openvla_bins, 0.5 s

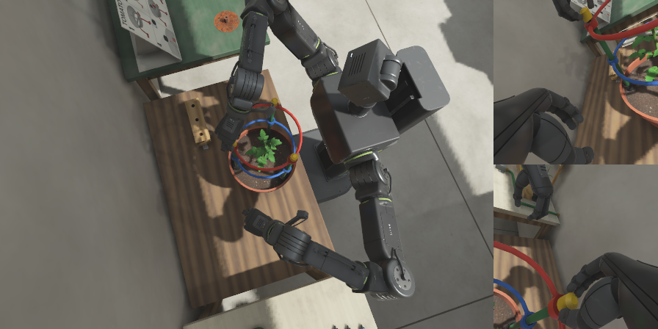R -40 -66 823, 1 24 97, -54 82 -20, 22, tips 13 21 104, 19 54 106, 6 55 105, -8 36 47, -18 35 43. L 34 163 830, 0 23 97, 84 53 -13, 32, tips 13 -17 104, 20 -62 106, 5 -61 105, -8 -34 56, -18 -33 50. Base. Camera 1267, -1 -24 -97

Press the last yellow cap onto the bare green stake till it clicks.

128 124 118 128 129 130 131 128 123 128 129 135 128 128 136 128 128 127 134 129 127 131 128 128 128 128 128 128 101 128 128 128 128 128 128 128 128 128 128 128 128 128 128 128 128 128 128
